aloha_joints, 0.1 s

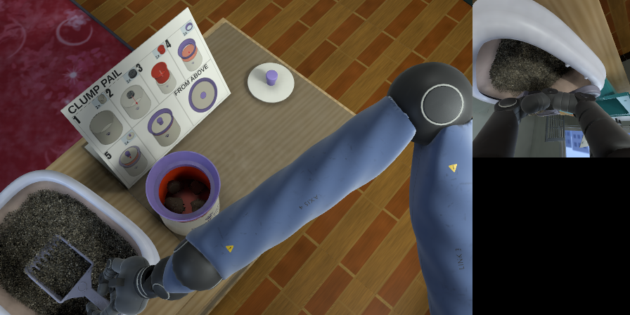R joints 125 26 -118 124 -34 -12 47, 721 118 182, 44 52 -73, -76 65 0, 0, tips 0 -2 164, 15 -24 121, -15 33 179. Torso joints 531. Base. Camera 444 -28 1173, 30 -26 -92, -65 -76 0
[2.181, 0.458, -2.055, 2.159, -0.597, -0.208, 0.822, 0.00, 0.000, -0.002, 0.164, 0.015, -0.024, 0.121, -0.015, 0.033, 0.179, 0.531, 0.000, 0.000, 0.000]

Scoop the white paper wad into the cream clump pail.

[2.178, 0.435, -2.044, 2.156, -0.604, -0.220, 0.840, 0.00, 0.000, 0.003, 0.162, 0.015, -0.024, 0.121, -0.015, 0.018, 0.174, 0.531, 0.000, 0.000, 0.000]
